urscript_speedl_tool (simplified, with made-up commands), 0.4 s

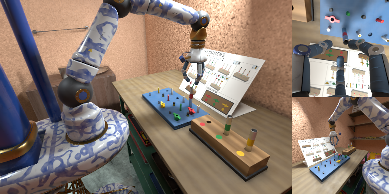R 213 273 688, 0 100 0, -7 0 100, 38, tips 0 -27 146, 23 13 146, -24 14 146. Base. Camera 456, -3 45 89, 100 6 0

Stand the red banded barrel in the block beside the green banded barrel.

speedl(in_tool([0.006, 0.031, 0.037, 0.00, 0.00, 0.00]), a=5)
rq_move(187)
set_thumb([0.000, 0.000, 0.000])
set_index([0.000, 0.000, 0.000])
set_middle([0.000, 0.000, 0.000])
set_base([0.000, 0.000, 0.000])
